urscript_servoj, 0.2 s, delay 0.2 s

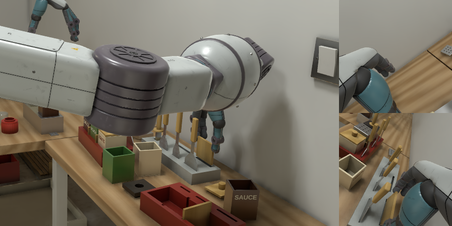R joints 103 28 -80 64 110 -68 -60, 860 -67 92, 0 0 -100, 3 100 0, 67, tips 23 16 154, 30 101 155, 6 107 155. L joints 36 70 13 119 68 -87 23, 602 500 264, 0 0 -100, -100 0 0, 119, tips 21 14 152, 30 -130 154, 6 -130 154. Torso joints 459. Base. Camera 221 -1101 516, 43 85 -29, 90 -43 7
servoj([1.8049, 0.4945, -1.3958, 1.1217, 1.9164, -1.1930, -1.0400]) # right
rq_move(110) # right
set_thumb([0.023, 0.016, 0.154]) # right
set_index([0.030, 0.101, 0.155]) # right
set_middle([0.006, 0.107, 0.155]) # right
servoj([0.6241, 1.2286, 0.2344, 2.0839, 1.1821, -1.5101, 0.4068]) # left
rq_move(0) # left
set_thumb([0.021, 0.014, 0.152]) # left
set_index([0.030, -0.130, 0.154]) # left
set_middle([0.006, -0.130, 0.154]) # left
set_torso([0.459])
set_base([0.000, 0.000, 0.0000])

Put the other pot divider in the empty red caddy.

servoj([1.9148, 0.5066, -1.3942, 1.1505, 1.9545, -1.2671, -0.9652]) # right
rq_move(143) # right
set_thumb([0.024, 0.023, 0.153]) # right
set_index([0.030, 0.093, 0.155]) # right
set_middle([0.006, 0.108, 0.155]) # right
servoj([0.6217, 1.2276, 0.2354, 2.0842, 1.1809, -1.5099, 0.4064]) # left
set_base([0.000, 0.000, 0.0001])
